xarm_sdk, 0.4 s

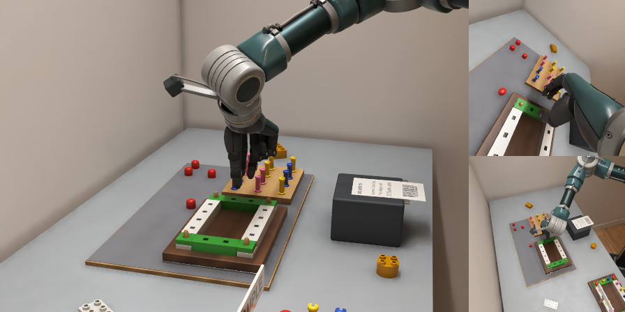R 216 -650 82, 0 -3 -100, -84 -53 2, 31, tips 15 24 124, 24 70 125, 6 70 125, -10 40 65, -21 40 58. Base. Camera 829 74 443, -60 -73 -33, -77 64 0
arm.set_servo_cartesian([215.8, -650.3, 81.5, 178.9, -1.4, -57.6])
arm.set_gripper_position(277)
arm.move_thumb(15.1, 23.5, 124.1)
arm.move_index(23.9, 69.8, 125.2)
arm.move_middle(6.5, 69.7, 125.1)
arm.move_ring(-9.9, 40.2, 65.4)
arm.move_little(-21.4, 39.7, 58.4)
base.move(0.0, 0.0, 0.0)

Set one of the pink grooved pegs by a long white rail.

arm.set_servo_cartesian([149.6, -725.1, 82.8, 179.6, -0.3, -83.1])
arm.set_gripper_position(278)
arm.move_thumb(15.3, 23.4, 124.1)
arm.move_index(23.9, 70.1, 125.2)
arm.move_middle(6.4, 70.0, 125.1)
arm.move_ring(-9.9, 39.8, 65.7)
arm.move_little(-21.4, 38.7, 59.4)
